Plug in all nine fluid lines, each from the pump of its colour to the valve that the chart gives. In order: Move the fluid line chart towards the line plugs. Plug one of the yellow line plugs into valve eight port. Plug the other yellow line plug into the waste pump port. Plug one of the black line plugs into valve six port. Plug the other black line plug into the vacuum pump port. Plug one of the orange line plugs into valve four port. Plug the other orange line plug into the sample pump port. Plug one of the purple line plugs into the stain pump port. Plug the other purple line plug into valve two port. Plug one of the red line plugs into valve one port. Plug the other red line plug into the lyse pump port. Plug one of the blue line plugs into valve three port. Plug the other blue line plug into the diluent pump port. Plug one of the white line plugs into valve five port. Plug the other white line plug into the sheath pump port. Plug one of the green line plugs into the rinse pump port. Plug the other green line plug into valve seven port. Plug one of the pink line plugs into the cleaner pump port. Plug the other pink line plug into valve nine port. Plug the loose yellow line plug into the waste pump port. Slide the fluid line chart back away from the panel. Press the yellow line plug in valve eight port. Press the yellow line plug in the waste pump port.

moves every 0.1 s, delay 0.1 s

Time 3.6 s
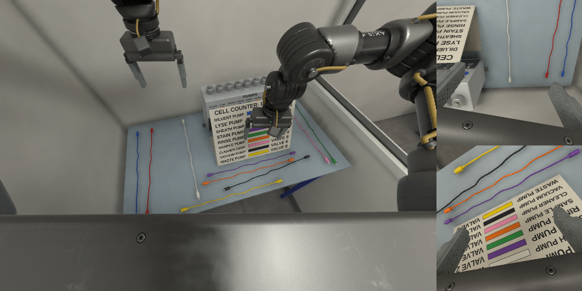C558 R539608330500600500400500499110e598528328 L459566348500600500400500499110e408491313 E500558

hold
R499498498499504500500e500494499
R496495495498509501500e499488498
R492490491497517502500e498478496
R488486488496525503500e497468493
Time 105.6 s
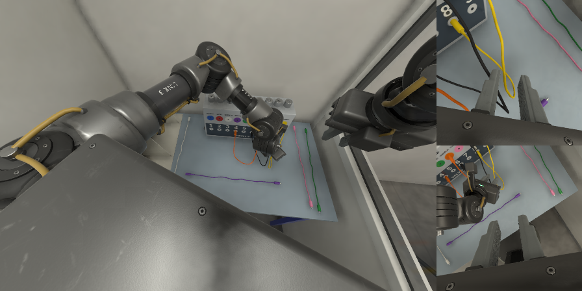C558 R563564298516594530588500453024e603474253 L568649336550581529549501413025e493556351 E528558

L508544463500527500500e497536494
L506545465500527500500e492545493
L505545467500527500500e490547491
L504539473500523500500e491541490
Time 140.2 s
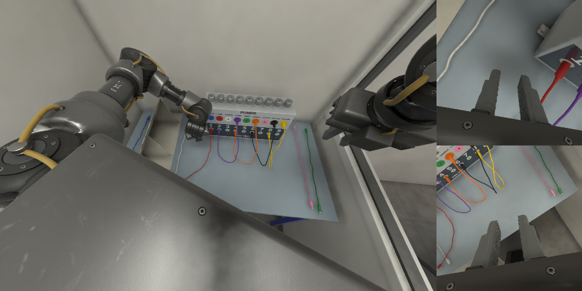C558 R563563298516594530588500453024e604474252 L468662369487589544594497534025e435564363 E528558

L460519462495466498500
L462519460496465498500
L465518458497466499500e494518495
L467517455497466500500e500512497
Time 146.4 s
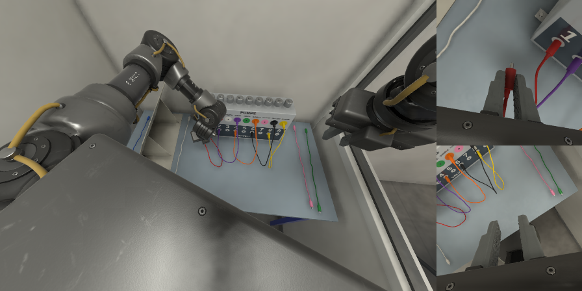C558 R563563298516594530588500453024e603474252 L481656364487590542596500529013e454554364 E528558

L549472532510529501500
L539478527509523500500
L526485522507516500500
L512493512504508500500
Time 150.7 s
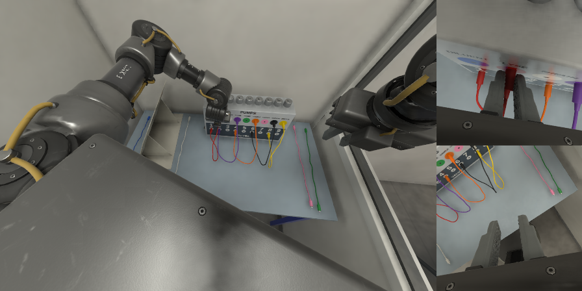C558 R563563298516594531588501453024e604474254 L501644384505584554599501489013e451548366 E528558

hold
hold
L501500510
L501500506
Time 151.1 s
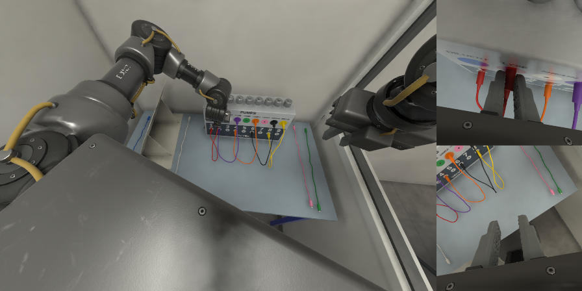C558 R563563298516594531588501453024e604474254 L501644384506584555599500489013e451549366 E528558

L500500504
L500500503
L500500502
L500500501
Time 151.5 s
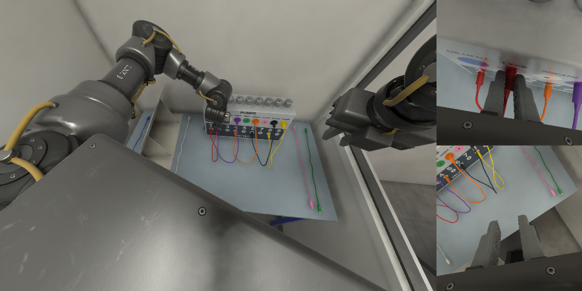C558 R563563298516594530588500453024e604474253 L500644383506583556599500489013e451549365 E528558

hold
hold
hold
hold
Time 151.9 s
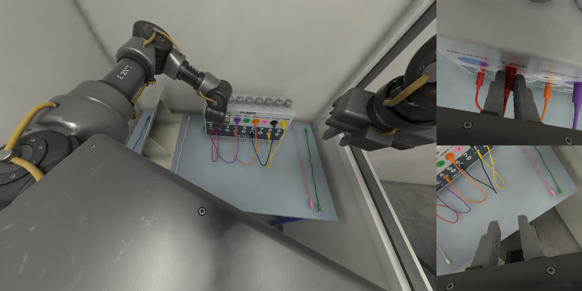C558 R563563298516594530588500453024e604474253 L500644383506582556599500489013e452549365 E528558

L500500501500500500512
hold
hold
hold
R504500506 L500496497
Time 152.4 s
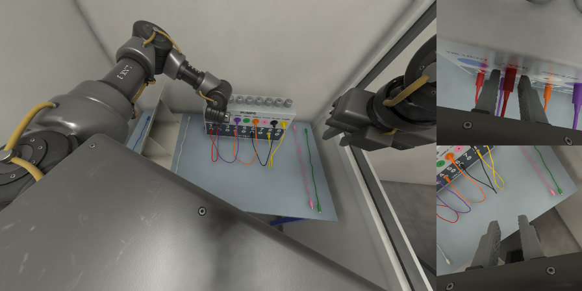C558 R563563298516594530588500453024e604474252 L500644383506582556599500489025e452549365 E528558

R510500518500501500500 L499490491
R519500534500502500500 L495484488499498500500
R526500547500502500500 L487482487498493500500
R530500555e506516516 L475486485495487499500e499478500
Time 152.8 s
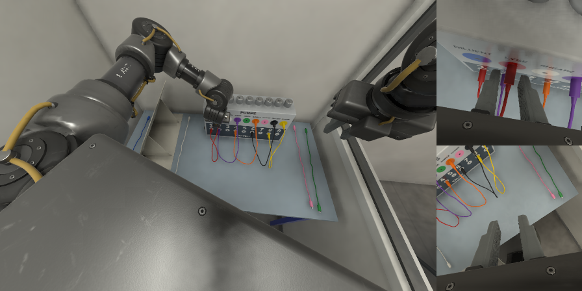C558 R567563305516594530588500452024e606477255 L500640380506583556599500490025e452547365 E528558

R531500558500500500500e503515517 L462494478492480498500e495478500
R527499552501499500500e500512515 L453504471490475497500e491486500
R521499541501498500500 L449513465490472497500e493493500
R513498526 L450520463491471498500e496501500
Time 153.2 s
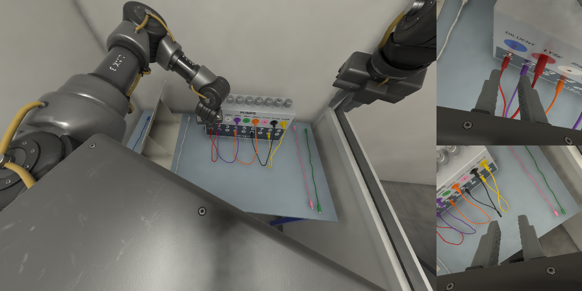C558 R578564326516594529587500451024e607483261 L487637372496587549599497513025e450539364 E528558

R507499512 L453523463492470499500e496511501
L455526461493469500500e494521501
L456525460495469500500e493524501
L457526459496470501500e494526501
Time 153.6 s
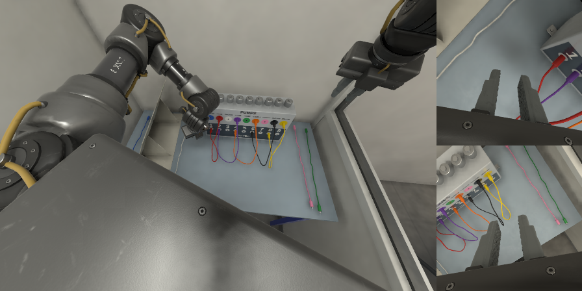C558 R582563333516594530588500453024e607484263 L468645358482592535586498551025e448542365 E528558

L459523460497470501500e493525499
L459523458497469502500e491526499
R500499500 L459520456498469503500
L460518454498469505500
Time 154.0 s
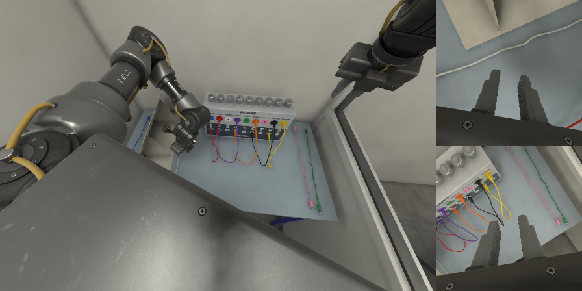C558 R582563333516594530588500453024e607484263 L452655342469593520558501582025e445553365 E528558

L460516453499470506500
L460514452499470506500
L459511451499470507500
L456506452500470507500
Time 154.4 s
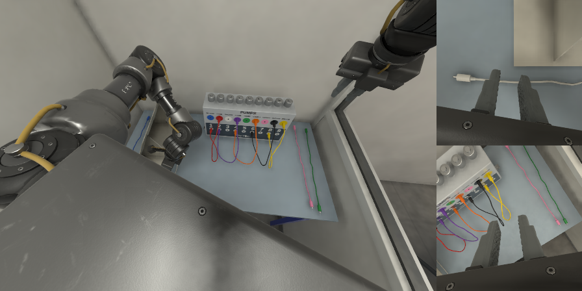C558 R582563333516594530588501453024e607484263 L436662323458591503519505598025e440564363 E528558

L452501454501471508500
L448495459502472507500
L445490465503473506500
L443487474504474505500e411487474
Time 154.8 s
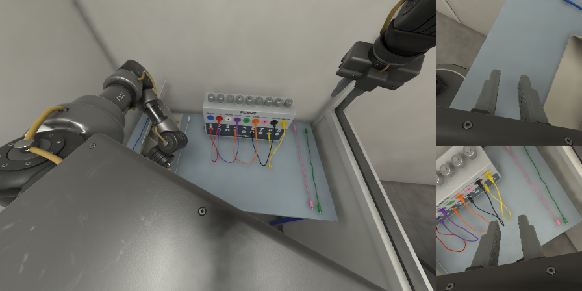C558 R582563333516594530588501453024e607484263 L417663305451586486479504598025e426571359 E528558

L440485481504473505500e399476460
L441488491502473507500e401471449
L445493501499472509500e421472448
L453500510494471510511
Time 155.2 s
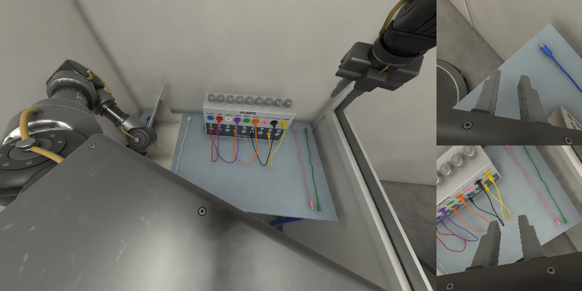C558 R582563333516594530588501453024e607484263 L395658298452583472446497584025e390564346 E528558

L464508517491471509500e474491477
L473517520490471507500
L478525519492471504500
L479531516495470501500e504517500
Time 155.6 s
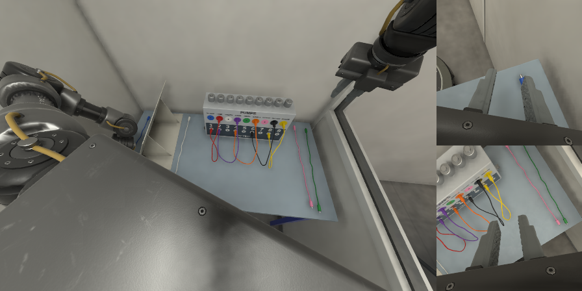C558 R582563333516594530588501453024e607484264 L379661303459573446418496556036e376559335 E528558

L478535512498470498500e502522496
L479532508500473498500e502523495
L483525505501480498500e503520497
L489515504500488498500
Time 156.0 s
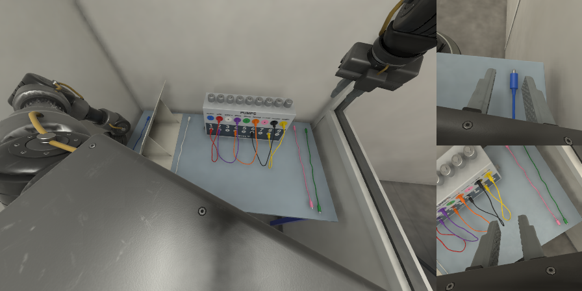C558 R582563333516594530588500453024e607484263 L371674308485570430402499520036e378567334 E528558

L495506502500495499500
hold
hold
hold
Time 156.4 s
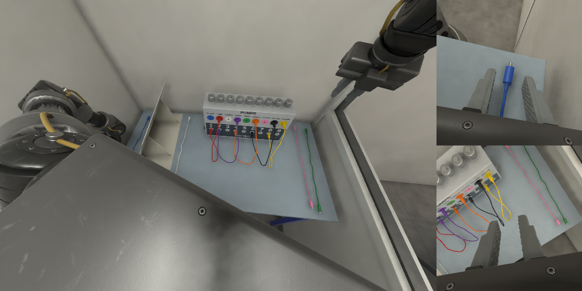C558 R582563333516594530588500453024e607484263 L368677309494570429400501509036e379571334 E528558

hold
hold
L499506494500500500486
L498511490499501501500
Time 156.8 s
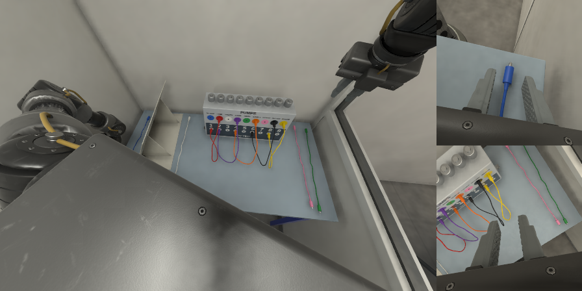C558 R582563333516594530588500453024e607484264 L368677309494570429400500509036e379571334 E528558

L498513488
L498512492
L499510496
L500507499
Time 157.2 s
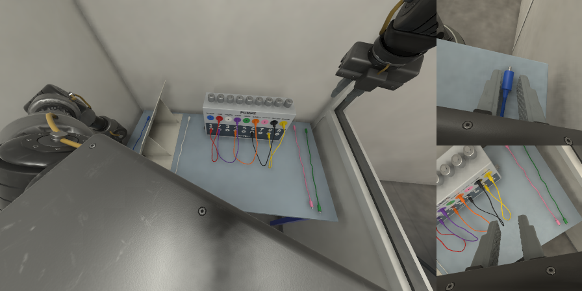C558 R582563333516594530588500453024e607484263 L367682305492569428401500510022e380575334 E528558

L500505500
L500504500
L500503500
hold
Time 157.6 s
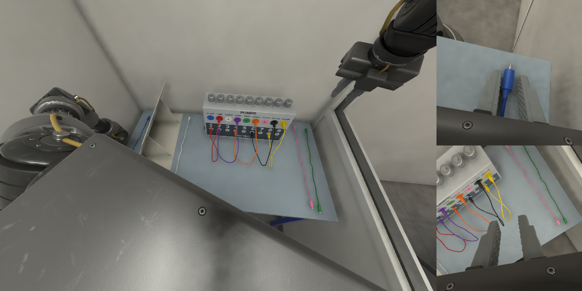C558 R582563333516594530588500453024e607484263 L367684305492569428401500510022e381577334 E528558

hold
L500502500500500500478
hold
hold
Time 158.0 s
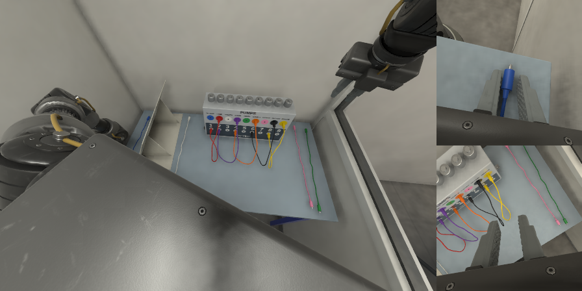C558 R582563333516594530588501453024e607484264 L367684305493569428401500510019e381577334 E528558

hold
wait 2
L502494500501503500500
L506483501501506500500
L513467500500512500500
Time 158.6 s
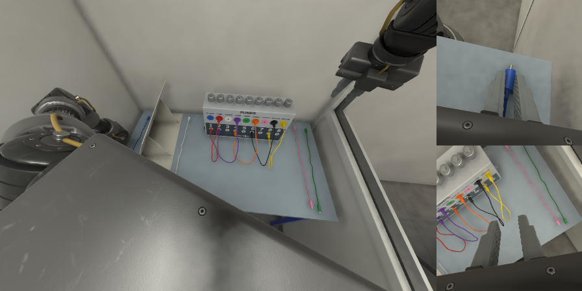C558 R582563333516594530588501453024e607484264 L367684305492569429401500511012e381576334 E528558

L518456497499518501500
L522453493499524502500
L523456490500526501500
L525465486503527499500
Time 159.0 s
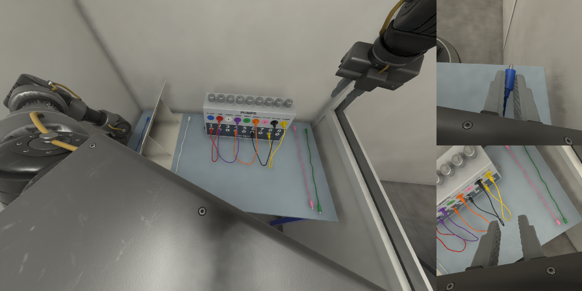C558 R582563333516594530588500453024e607484263 L373669304476570433406499533012e375565333 E528558

L527474483507525496500
L534485480509523493500
L541492479510521491500e512508512
L553498480508518490500e531521526
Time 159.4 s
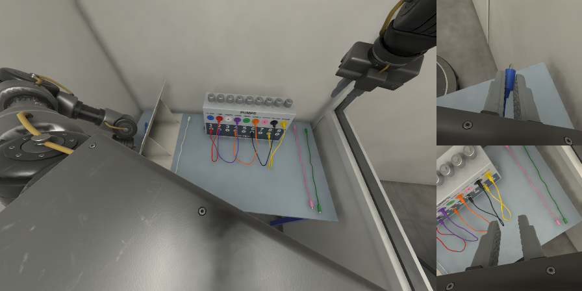C558 R582563333516594530588500453024e607484263 L384658298458576451422498563012e374561332 E528558

L563502484505515490500e553529540
L569505491500512492500e578531549
L570505497497509495500e592525548
L570504501495507498500e596519539
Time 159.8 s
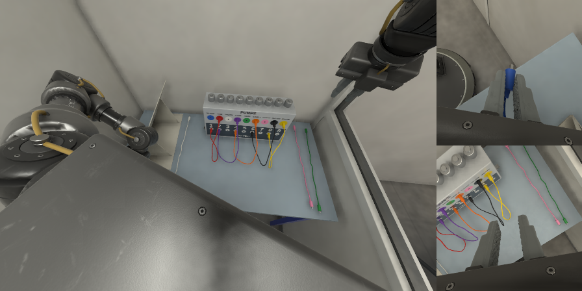C558 R582563333516594530588500453024e607484264 L407658292459585467438501578012e393571346 E528558

L570503502494506500500e597509530
L569501503495507501500e594502521
L570498504496508501500e589499512
L570494503497510499500e585493504
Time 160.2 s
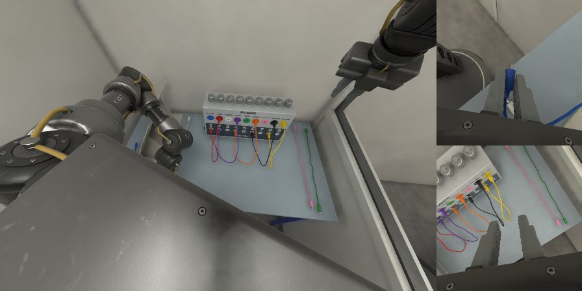C558 R582563333516594530588500453024e607484263 L434660293456583465446507584012e431576359 E528558

L570491502498512499500e589484499
L569486501500514498500e588478492
L568483500502516497500e585471485
L567480501503518495500e582463478
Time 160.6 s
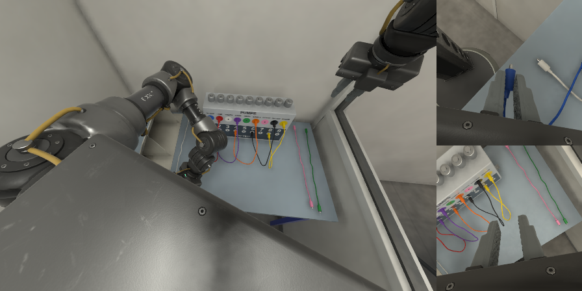C558 R582563333516594530588500453024e607484263 L462656294452582470460510591012e466571359 E528558

L565479502503520495500e573462474
L564478504502521496500e569456467
L564478508502523497500e564454462
L561478516502526498500e554456462
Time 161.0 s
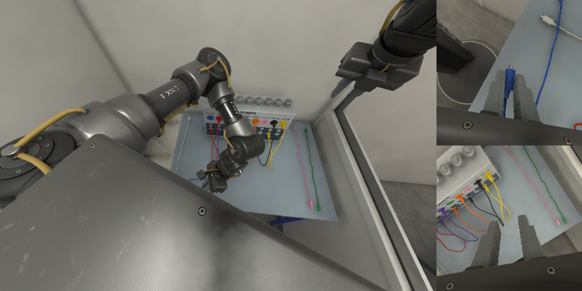C558 R582563333516594530588500453024e607484264 L488648295451586486485508599012e496556349 E528558

L554480523502527499500e540463465
L539482536502529500500
L522485548503530500500
L506487558502529499500
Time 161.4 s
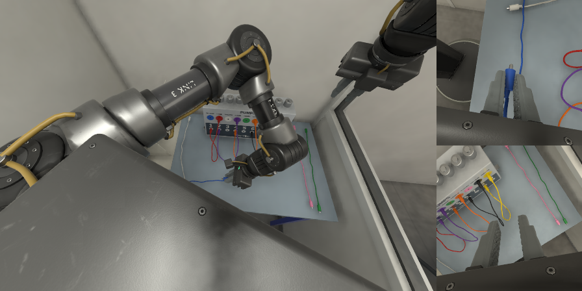C558 R582563333516594530588501453024e606484264 L509640304451587506522506597012e513540335 E528558

L496489565502529499500
L491490567502528499500
L492491566502528499500e478478516
L494492565501528499500e474479518
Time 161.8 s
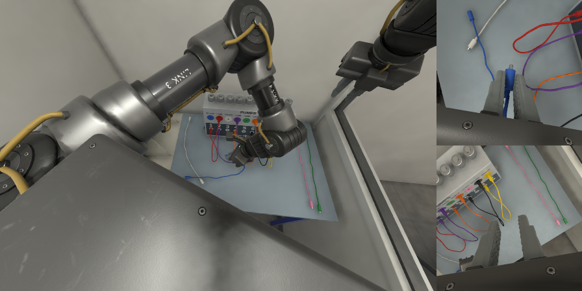C558 R582563333516594530588500453024e607484263 L510635327458587526558503582012e509531337 E528558

L496496563501528499500e469488523
L498503558501529498500e467498525
L500512554501530498500e465511527
L502527545502530498500e466528527
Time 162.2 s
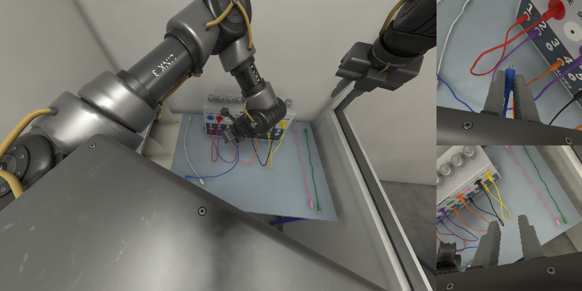C558 R582563333516594530588501453024e607484264 L508634352472587541584502554012e498526346 E528558

L505540536503530498500e463547528
L506551528507528499500e470564522
L507557523511525500500e474574514
L506555520515521501500e479578504
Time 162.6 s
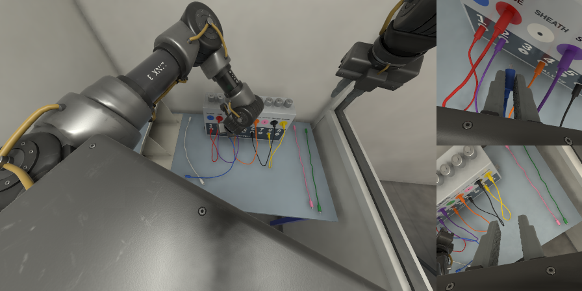C558 R582563333516594530588500453024e607484263 L510647368492585551599499517012e485541355 E528558

L504547520518517501500e479570500
L502533516515512500500e483551497
L501518511511507499500e490529497
L501507505506503499500
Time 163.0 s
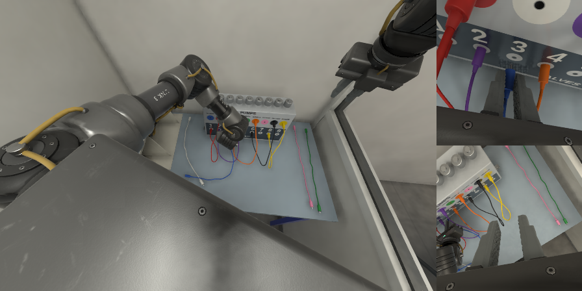C558 R582563333516594530588501453024e607484263 L511666376504573568600501493012e478567356 E528558

hold
hold
L500501499
hold
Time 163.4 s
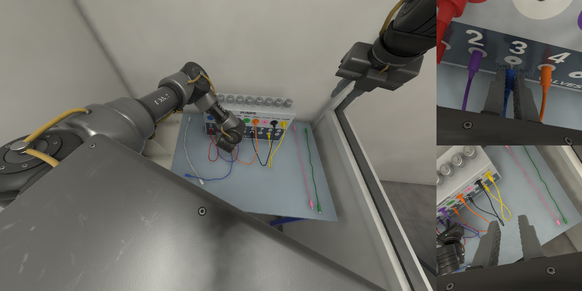C558 R582563333516594530588501453024e607484264 L512667378507569572600501490012e477570356 E528558

hold
hold
hold
L500500500
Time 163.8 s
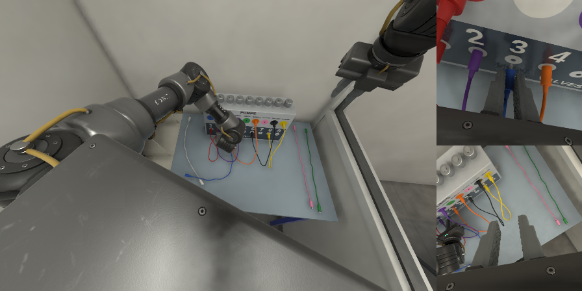C558 R582563333516594530588500453024e607484263 L512668377507569572600500490012e477570355 E528558

hold
L500500501
L500500502e494502502
L501500503e492504502
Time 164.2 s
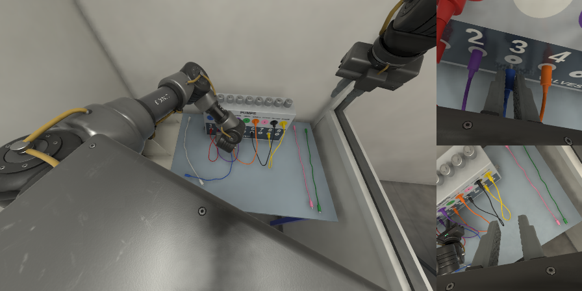C558 R582563333516594530588501453024e607484264 L512668378507569572600501490012e477570356 E528558

L501500505e491503503
L501500506e491501504
L500500506e490501504
L500500506e490502503
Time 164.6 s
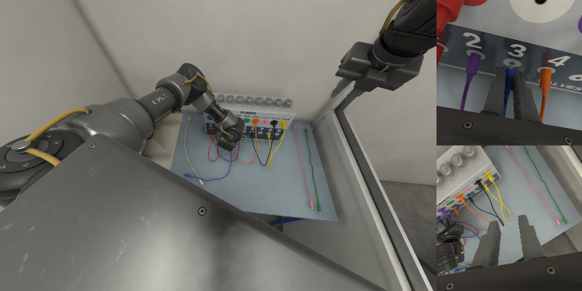C558 R582563333516594530588500453024e607484264 L512668379507569572600500490012e474572356 E528558

L501500507e491502503
L500500508e491502503
L500500509e491501503
L501500510e492501503
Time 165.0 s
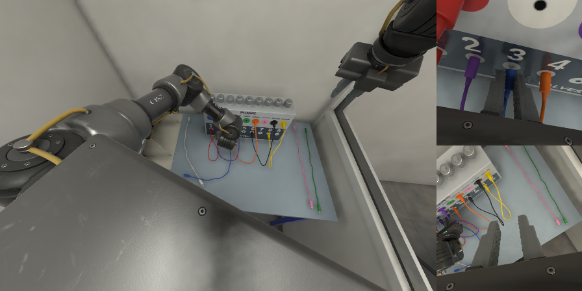C558 R582563333516594530588501453024e607484264 L512668381507570571600500490012e470573358 E528558

L501500512e492502502
L501500513
L501500514501500499500
L501500513
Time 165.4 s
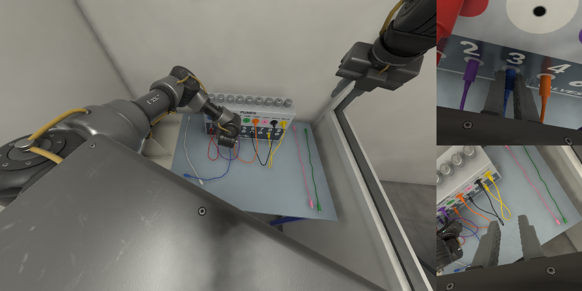C558 R582563333516594530588501453024e607484264 L512668382507570571599500490012e468574358 E528558

L501500515
L501500516
hold
L500501504501500500500
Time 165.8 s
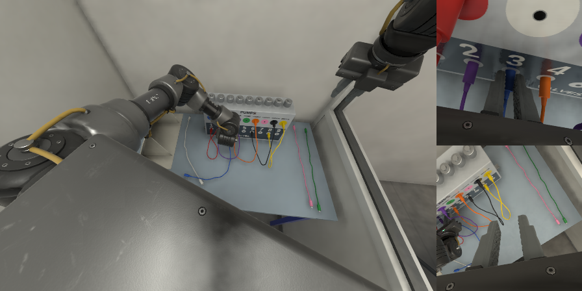C558 R582563333516594531588501453024e607484265 L513668383507571570599500490012e467574360 E528558

hold
hold
hold
hold
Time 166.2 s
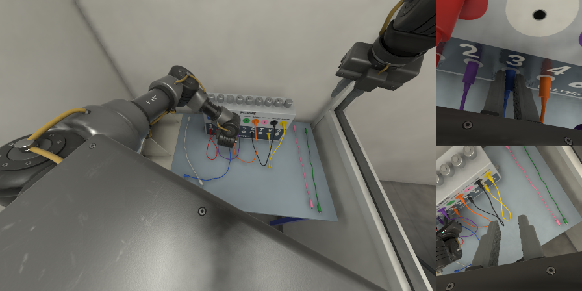C558 R582563333516594530588501453024e607484264 L512668382507570571599500490012e467574358 E528558

hold
L500500501501499500500
L500500499
L500500498
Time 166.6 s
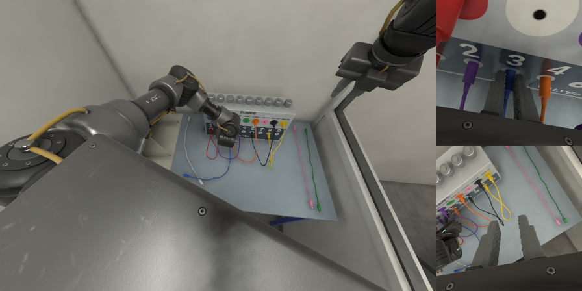C558 R582563333516594530588501453024e607484264 L512667382507570571599500490012e467574358 E528558

hold
hold
hold
hold
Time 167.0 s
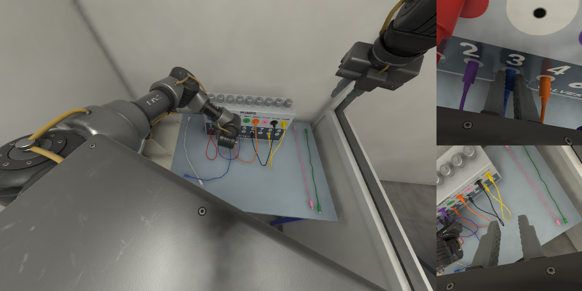C558 R582563333516594530588500453024e607484263 L512668382507569572600500490012e467575357 E528558

L500500498499500500513
hold
hold
L500500500500500500500
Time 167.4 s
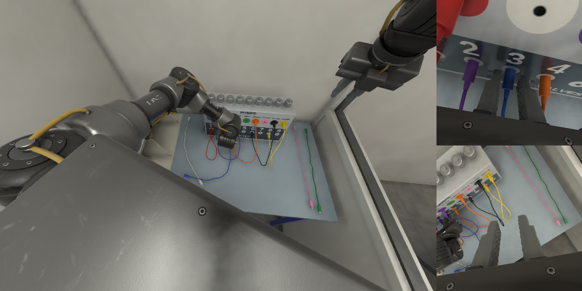C558 R582563333516594530588500453024e607484263 L512668381507569572600500490025e467575357 E528558

L500496498
L499490493
L498485487498500500500
L498483483496499500500e503493502
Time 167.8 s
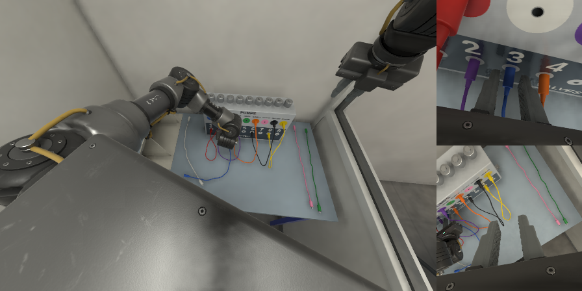C558 R582563333516594530588500453024e607484263 L512666380507569572600500490025e467575357 E528558

L498478480492496499500e509482503
L497471476488492499500e516468504
L497462476487487499500e522453505
L497456480487484499500e524439503
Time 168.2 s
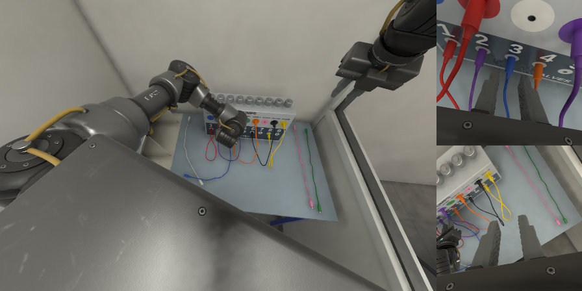C558 R582563333516594530588500453024e607484263 L511657372505576565600498494025e470569359 E528558

L494455481488480498500e520435502
Re500500500 L490458478488478496500e511438499
L483471471488477496500e507449497
L475487465489476497500e508459495
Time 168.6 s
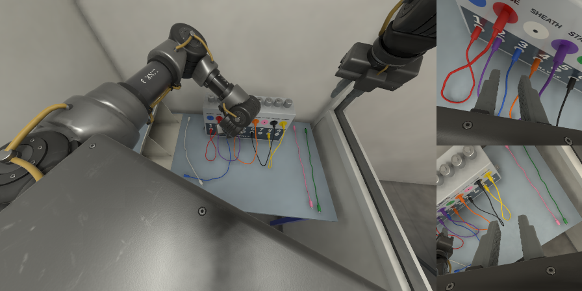C558 R582563333516594530588501453024e607484264 L509641364494586551598495519025e476546359 E528558

L467502460490474500500e516470491
L462512458492473503500e520488490
L460519460495473505500e519507492
L457526461498473506500
